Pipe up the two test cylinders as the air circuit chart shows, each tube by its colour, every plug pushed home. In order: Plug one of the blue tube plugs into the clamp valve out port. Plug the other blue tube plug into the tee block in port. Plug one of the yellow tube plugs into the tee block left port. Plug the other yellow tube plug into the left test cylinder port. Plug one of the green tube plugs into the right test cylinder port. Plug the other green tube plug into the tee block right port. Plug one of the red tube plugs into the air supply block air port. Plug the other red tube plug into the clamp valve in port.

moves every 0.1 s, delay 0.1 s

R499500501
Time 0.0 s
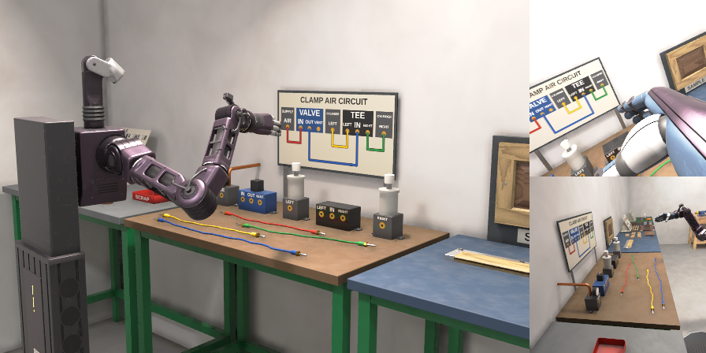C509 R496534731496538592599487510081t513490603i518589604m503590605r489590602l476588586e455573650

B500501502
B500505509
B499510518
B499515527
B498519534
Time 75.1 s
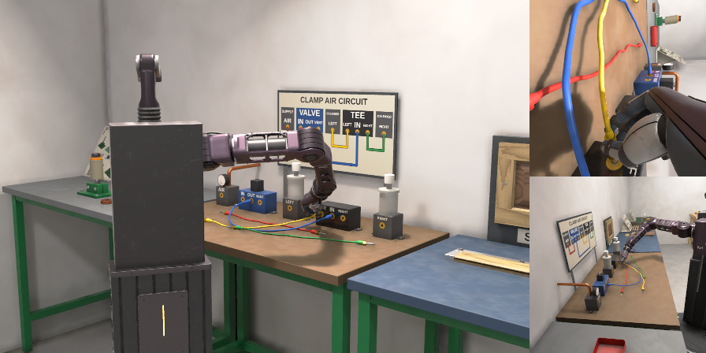C509 R542618804535577554416500555005t515530604i521549606m503547606r492535547l482536543e531546717

hold
hold
R502501503t501529485i496484493m501486492r499501500l500499500
R503501503t505543470i494476487m500479485
R505501505t507548460i493471483m500474481
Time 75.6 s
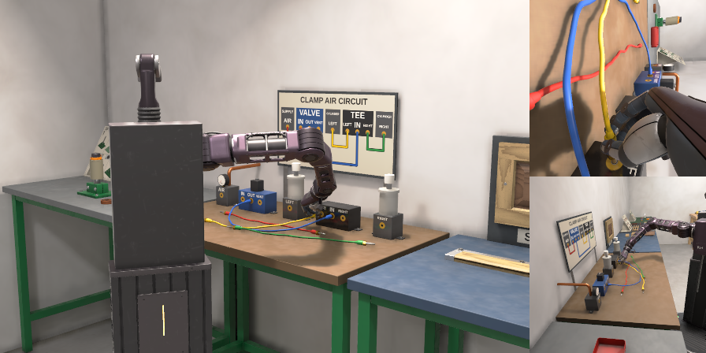C509 R542618804535577554416500554005t515530604i520549606m503547606r492536547l482535543e531546718

R508501506t507547459m499473480
R510502507t507547459
R510502509t506547459
R510502509
R510502509
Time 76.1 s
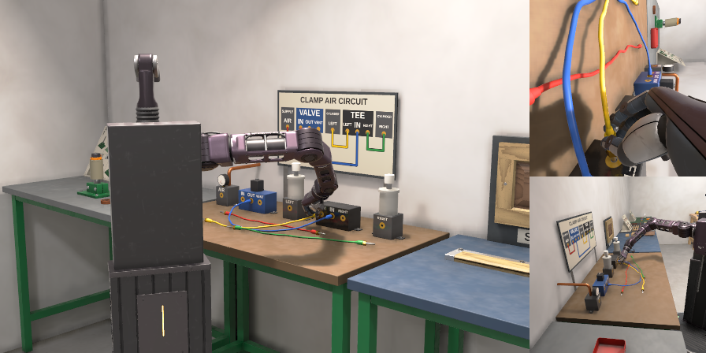C509 R543618804534577554415500553004t517533603i523550606m505549606r491536547l481535543e531546719

R510502509
R510502509
R511502511
R511502511
R510502511
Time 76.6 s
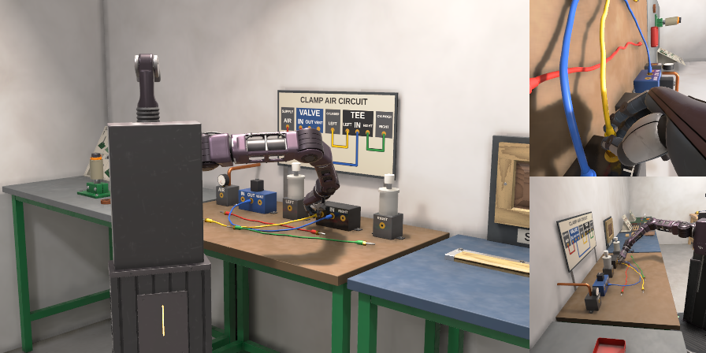C509 R545618805534577554415500553004t517533603i523550606m505549606r491536547l481535543e531547721

R509502512
hold
hold
hold
hold
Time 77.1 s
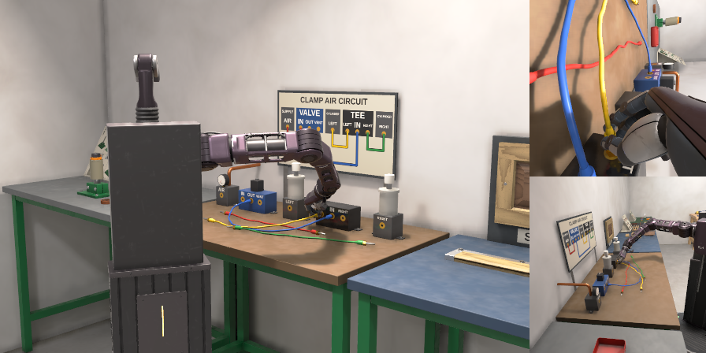C509 R545618806534577554415500553004t517533603i523550606m505549606r491536547l481535543e531547722

hold
hold
hold
hold
hold
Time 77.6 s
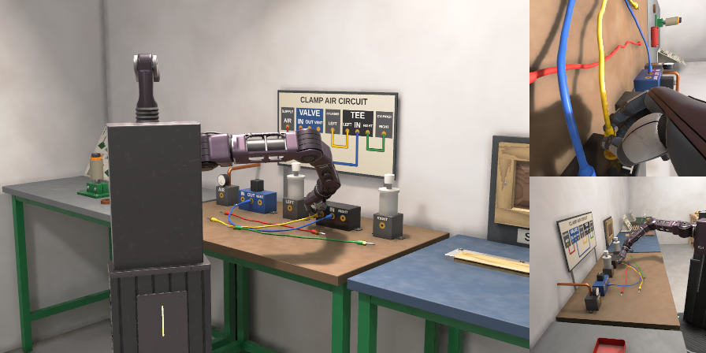C509 R545618806534577554415500553004t517533603i523550606m505549606r491536547l481535543e531547722

hold
hold
hold
hold
hold
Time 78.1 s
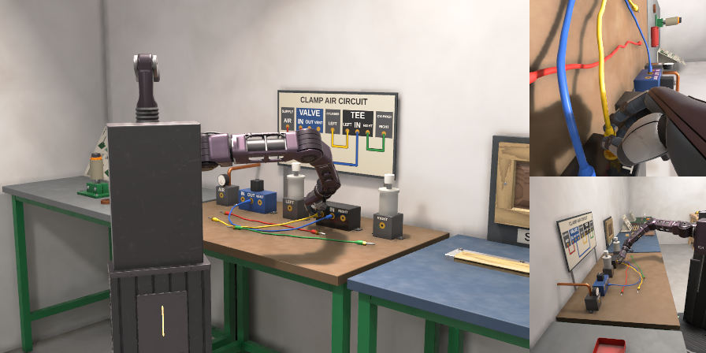C509 R545618806534577554415500553004t517533603i523550606m505549606r491536547l481535543e531547722

hold
hold
hold
hold
hold
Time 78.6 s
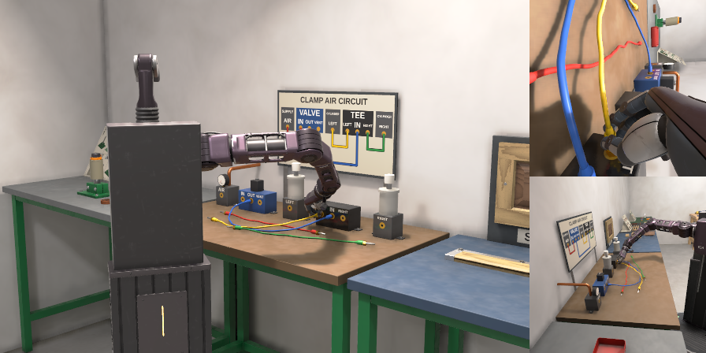C509 R545618806534577554415500553004t517533603i523550606m505549606r491536547l481535543e531547722

hold
hold
R505503508t506546461i491471483m498471479
R502503504t503538475i493477489m499479486r500499501l501500501
R501502502t498511495i496494496m500496495r500498505l501499503
